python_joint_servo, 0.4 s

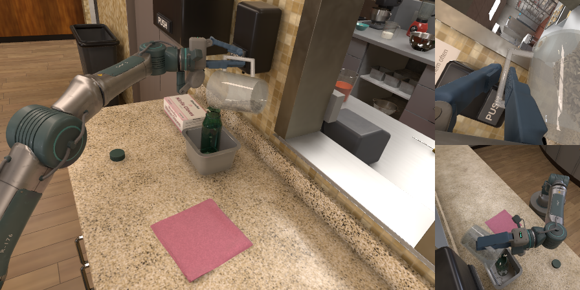R joints -39 44 45 -92 62 -13, 796 333 376, 92 -39 4, -5 -21 -98, 13. Torso joints 19. Camera 304 -372 668, 44 69 -57, 87 -48 9
arm.servo_j([-0.675, 0.763, 0.779, -1.600, 1.077, -0.225])
arm.gripper.move(0.013)
torso.move(0.019)

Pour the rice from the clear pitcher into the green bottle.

arm.servo_j([-0.667, 0.571, 1.292, -2.085, 1.174, 0.581])
arm.gripper.move(0.000)
